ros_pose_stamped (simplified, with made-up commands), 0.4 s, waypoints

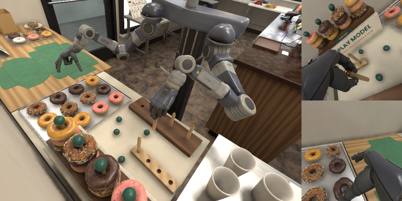R 539 -407 152, 31 39 -87, 79 -62 0, 96, tips 15 -12 123, 23 106 124, 6 106 125, -10 40 66, -21 39 59. L 473 175 183, 1 0 -100, -100 0 -1, 10, tips 15 -31 124, 23 -55 125, 6 -58 126, -9 -40 63, -21 -39 57. Base. Camera 868 415 689, -60 -42 -68, -64 76 9
right_pose: {position: {x: 0.5387, y: -0.4075, z: 0.1523}, orientation: {x: -0.869, y: -0.422, z: -0.232, w: 0.112}}
right_gripper: {position: 0.0960}
right_thumb: {thumb_x: 0.0151, thumb_y: -0.0123, thumb_z: 0.1230}
right_index: {index_x: 0.0233, index_y: 0.1055, index_z: 0.1243}
right_middle: {middle_x: 0.0059, middle_y: 0.1063, middle_z: 0.1253}
right_ring: {ring_x: -0.0098, ring_y: 0.0398, ring_z: 0.0662}
right_little: {little_x: -0.0212, little_y: 0.0392, little_z: 0.0593}
left_pose: {position: {x: 0.4732, y: 0.1746, z: 0.1829}, orientation: {x: -0.707, y: 0.707, z: -0.003, w: 0.003}}
left_gripper: {position: 0.0100}
left_thumb: {thumb_x: 0.0151, thumb_y: -0.0311, thumb_z: 0.1241}
left_index: {index_x: 0.0234, index_y: -0.0546, index_z: 0.1251}
left_middle: {middle_x: 0.0061, middle_y: -0.0577, middle_z: 0.1256}
left_ring: {ring_x: -0.0095, ring_y: -0.0403, ring_z: 0.0635}
left_little: {little_x: -0.0212, little_y: -0.0394, little_z: 0.0574}
base: {forward: 0.0000, left: 0.0000, turn_left: 0.000}

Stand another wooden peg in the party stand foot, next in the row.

right_pose: {position: {x: 0.5388, y: -0.4078, z: 0.1519}, orientation: {x: -0.869, y: -0.422, z: -0.232, w: 0.112}}
right_thumb: {thumb_x: 0.0149, thumb_y: -0.0120, thumb_z: 0.1231}
right_index: {index_x: 0.0226, index_y: 0.1056, index_z: 0.1243}
right_middle: {middle_x: 0.0054, middle_y: 0.1063, middle_z: 0.1253}
right_ring: {ring_x: -0.0098, ring_y: 0.0398, ring_z: 0.0660}
right_little: {little_x: -0.0210, little_y: 0.0393, little_z: 0.0593}
left_pose: {position: {x: 0.3666, y: 0.1081, z: 0.1745}, orientation: {x: -0.706, y: 0.708, z: 0.000, w: 0.000}}
left_gripper: {position: 0.0069}
left_thumb: {thumb_x: 0.0152, thumb_y: -0.0325, thumb_z: 0.1240}
left_index: {index_x: 0.0231, index_y: -0.0538, index_z: 0.1249}
left_middle: {middle_x: 0.0061, middle_y: -0.0569, middle_z: 0.1254}
left_ring: {ring_x: -0.0095, ring_y: -0.0404, ring_z: 0.0640}
left_little: {little_x: -0.0210, little_y: -0.0394, little_z: 0.0579}
